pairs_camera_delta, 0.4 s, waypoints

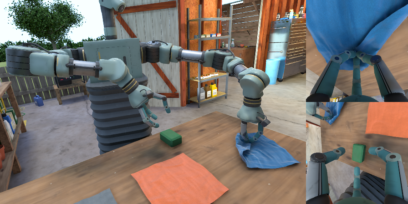R 24 59 701, 65 71 29, -76 63 17, 67, tips 0 -41 146, 36 21 147, -36 21 147. L 386 151 730, 7 94 33, -84 24 -49, 3, tips 0 7 148, 8 -7 148, -8 -7 148. Camera 428, -8 -94 -33

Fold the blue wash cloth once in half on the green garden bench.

R: position x=+0 y=+0 z=+0 grip=-1 thumb thumb_x=+0 thumb_y=+0 thumb_z=+0 index index_x=+0 index_y=+0 index_z=-1 middle middle_x=+0 middle_y=+0 middle_z=+0 | L: position x=-20 y=-29 z=-2 rotation rx=-0.1 ry=+0.0 rz=+0.0 grip=-1 thumb thumb_x=+0 thumb_y=-15 thumb_z=-8 index index_x=-15 index_y=+11 index_z=-10 middle middle_x=+18 middle_y=+12 middle_z=-12
